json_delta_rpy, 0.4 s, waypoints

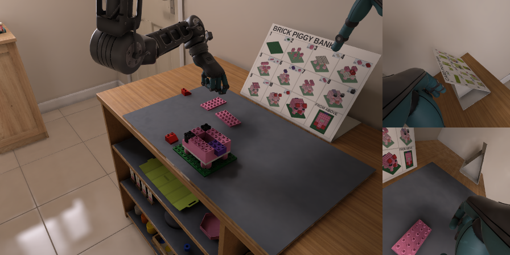R -2 18 117, 4 0 -100, 100 1 4, 28, tips 16 18 106, 16 77 108, 6 44 74, -10 40 66. L 459 -29 406, 0 0 -100, -100 0 0, 96, tips 15 12 123, 21 -106 124, 4 -106 125, -13 -107 122. Base. Camera 680 -590 614, -66 49 -58, 60 80 -1

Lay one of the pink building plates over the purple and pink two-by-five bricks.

{"right": {"position": {"x": -67.1, "y": 54.3, "z": -37.1}, "rotation": {"roll": 0.2, "pitch": 1.1, "yaw": 0.3}, "thumb": {"thumb_x": -0.1, "thumb_y": -0.2, "thumb_z": -0.1}, "index": {"index_x": 0.0, "index_y": 0.1, "index_z": 0.0}, "middle": {"middle_x": 0.2, "middle_y": 0.1, "middle_z": -0.1}, "ring": {"ring_x": 0.0, "ring_y": 0.0, "ring_z": 0.1}}, "left": {"rotation": {"roll": 0.0, "pitch": -0.1, "yaw": 0.0}}, "base": {"forward": -0.1, "left": 0.0, "turn_left": 0.0}}
